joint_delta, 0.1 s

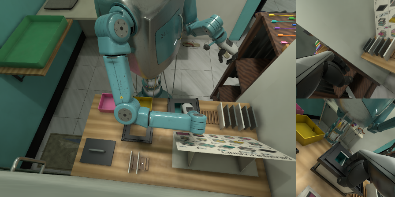R joints 29 33 -38 86 78 -93 -94, 359 -191 97, 0 1 -100, -54 84 1, 32, tips 15 23 125, 21 69 126, 4 70 125. L joints 12 12 -35 132 -19 -106 41, 391 152 227, 8 7 -99, -96 -25 -9, 16, tips 15 -31 124, 21 -62 125, 4 -62 125. Torso joints 419. Base. Camera 420 -530 878, -32 36 -88, 81 58 -6

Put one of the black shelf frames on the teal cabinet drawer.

R499497498491497504492485t501512498i500493498m500497499 L500500500500500500500501t500500500i500500499m500500500 B500500500
